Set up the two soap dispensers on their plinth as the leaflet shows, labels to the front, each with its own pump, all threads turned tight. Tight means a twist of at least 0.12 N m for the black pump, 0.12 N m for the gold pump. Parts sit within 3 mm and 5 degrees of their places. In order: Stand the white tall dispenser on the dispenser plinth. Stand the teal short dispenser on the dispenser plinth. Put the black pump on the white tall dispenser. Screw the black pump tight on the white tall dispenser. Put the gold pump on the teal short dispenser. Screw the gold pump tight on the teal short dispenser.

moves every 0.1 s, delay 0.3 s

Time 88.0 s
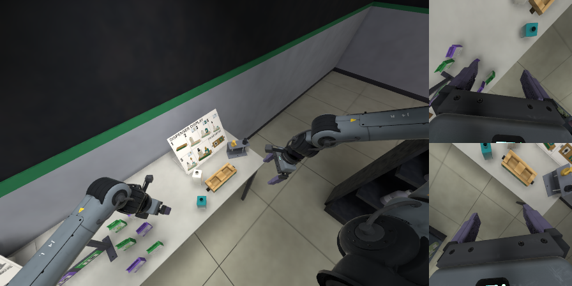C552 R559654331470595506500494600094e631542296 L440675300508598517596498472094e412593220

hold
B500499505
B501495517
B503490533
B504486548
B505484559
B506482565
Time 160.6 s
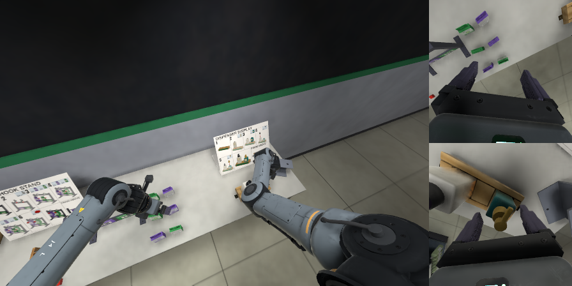C551 R576732359501600500542500591082e538639298 L438674300507598517596498473094e411592220

R500500500500447501500
R501500500500447501500
R501500500501446500500
R500500500501446500500
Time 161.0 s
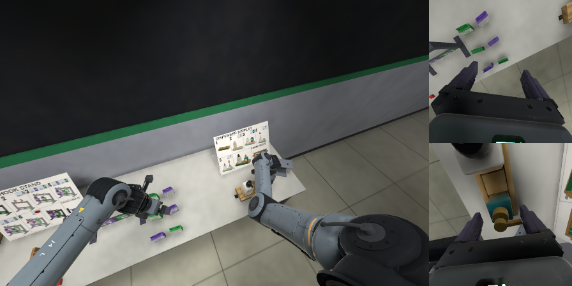C551 R576732359501600500460500592082e544646290 L438674300507598517596498473094e411592220

R499500500500447501500
R500500501500447501500
R501500501500447500500
R500500500500447500500
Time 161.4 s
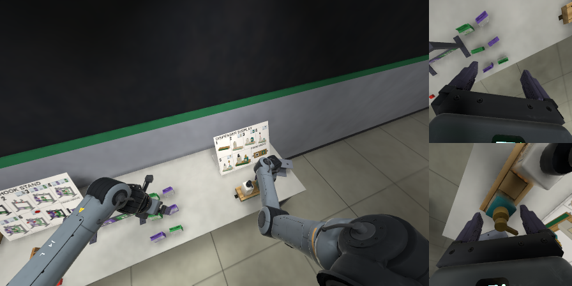C551 R576732359500600500405500531082e552651281 L438674300507598517596497473094e411592220

R500500500501447501500
R500500500501447501500
R500500500500447500500
R500500501500447500500
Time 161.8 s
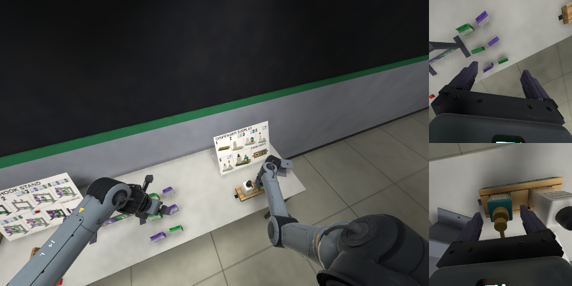C551 R576732359500600499413500451082e560654275 L438674300507598517596498473094e411592220

R500500501500447501500
R500500499500446501500
R500499500500447501500
R500500500500447501500e510498503
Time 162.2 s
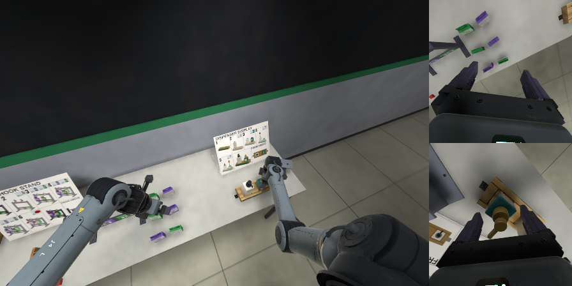C551 R576732359501600500478500402082e566655272 L438674300507598517596498473094e411592220

R500500501500446501500
R500500500500447500500
R501500500500447500500
R500500500500447501460e516495509
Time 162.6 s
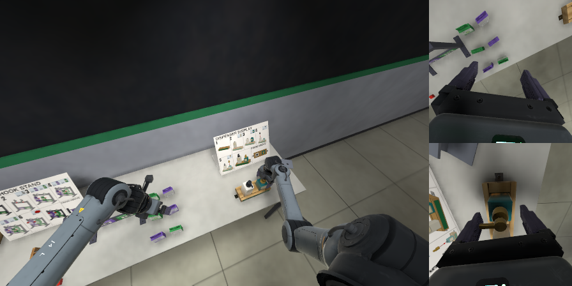C551 R576732359500600500558499419082e572654273 L438674300507598518596498473094e411592220

R499500501500447501460
R499500500500450501460
R501500500500470500460
R501500499500491500460
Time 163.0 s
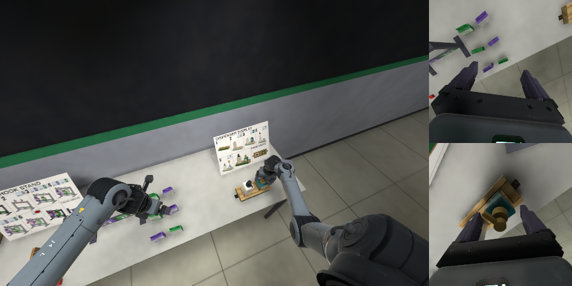C551 R576732359501600500599499489082e579652276 L438674300507598517596498473094e411592220

R499501499499499501460
R500500500499501501460
R500499501500501500467
hold
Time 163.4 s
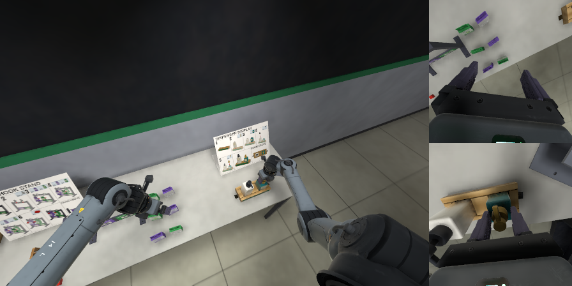C551 R576732359501600500593499536042e586650280 L438674300507598517596498473094e411592220

hold
hold
hold
R500499502
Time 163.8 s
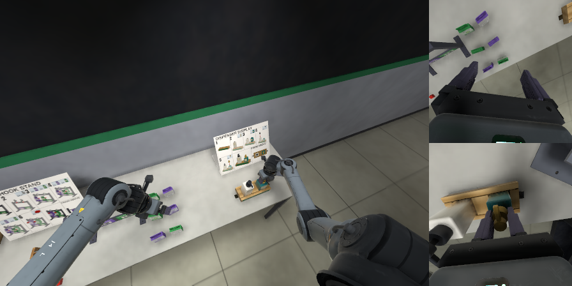C551 R576732359500600499593500536032e585650280 L438674300507598517596498473094e411592220

R500498502
hold
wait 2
R500500501501523500500e488506491
R500500501501546500500
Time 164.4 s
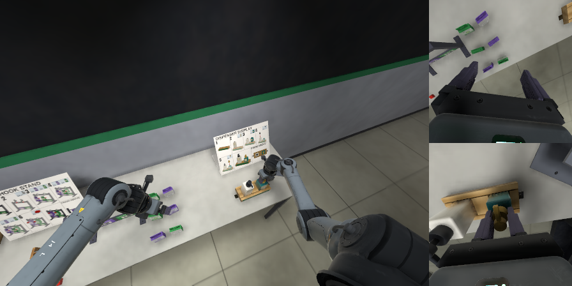C551 R576732359500600499593500536032e585650281 L438674300507598517596498473094e411592220

R500500500501553500500
R500499501500554500500
R500499501500554500500
R500499500500554499500
